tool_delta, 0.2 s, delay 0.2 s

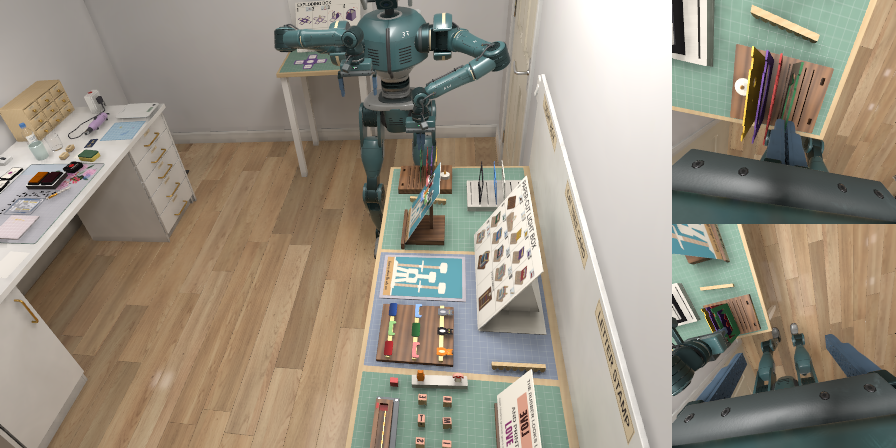R -31 876 1765, 0 100 0, -98 0 17, 110. L 190 1124 1733, -1 100 -6, -98 0 18, 2. Base. Camera 1283, -9 65 76, 99 13 0

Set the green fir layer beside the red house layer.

R500500500 L503495507500500500501 B500500500
